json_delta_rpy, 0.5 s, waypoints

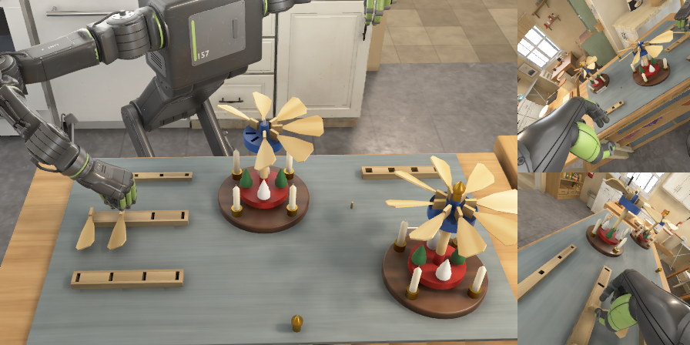R 380 -418 67, -7 5 -100, 53 85 0, 5, tips 15 32 124, 16 61 125, 6 43 74, -10 40 66, -22 39 59. L 359 267 310, 0 0 -100, -87 49 0, 32, tips 15 -23 124, 24 -71 125, 6 -70 126, -10 -40 66, -21 -39 60. Base. Camera 1348 -704 1008, -63 42 -66, 55 83 0

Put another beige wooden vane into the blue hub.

{"right": {"position": {"x": 0.8, "y": 2.1, "z": -22.6}, "rotation": {"roll": -0.4, "pitch": 0.3, "yaw": -0.5}, "thumb": {"thumb_x": -0.1, "thumb_y": 0.5, "thumb_z": 0.0}, "index": {"index_x": -0.1, "index_y": -0.1, "index_z": -0.1}, "middle": {"middle_x": 0.4, "middle_y": 0.1, "middle_z": -0.5}, "ring": {"ring_x": -0.1, "ring_y": 0.3, "ring_z": -0.3}, "little": {"little_x": 0.4, "little_y": -0.1, "little_z": -0.4}}, "left": {"position": {"x": 0.0, "y": 0.1, "z": 0.0}, "rotation": {"roll": -0.1, "pitch": 0.0, "yaw": 0.0}, "thumb": {"thumb_x": 0.2, "thumb_y": -0.1, "thumb_z": 0.0}, "index": {"index_x": 0.5, "index_y": -0.5, "index_z": 0.0}, "middle": {"middle_x": -0.4, "middle_y": -0.8, "middle_z": 0.0}, "ring": {"ring_x": -0.1, "ring_y": 0.1, "ring_z": -0.1}, "little": {"little_x": -0.6, "little_y": -0.1, "little_z": -0.5}}, "base": {"forward": 0.1, "left": 0.1, "turn_left": 0.0}}
